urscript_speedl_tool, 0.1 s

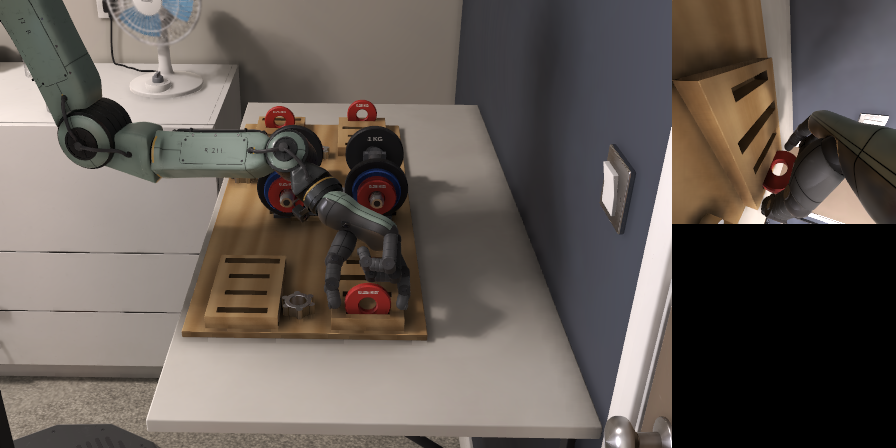R 53 683 1014, -1 62 -79, 100 0 -2, 55, tips 19 6 149, 19 107 150, 8 52 90, -13 48 80. Base. Camera 738, 0 48 88, 100 -1 0

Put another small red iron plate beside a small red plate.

speedl(in_tool([0.000, 0.000, 0.000, 0.00, 0.00, 0.00]), a=5)
rq_move(151)
set_thumb([0.000, 0.010, 0.000])
set_index([0.000, -0.010, 0.000])
set_middle([0.000, 0.000, 0.000])
set_ring([0.000, 0.000, 0.000])
set_base([0.000, 0.000, 0.00])
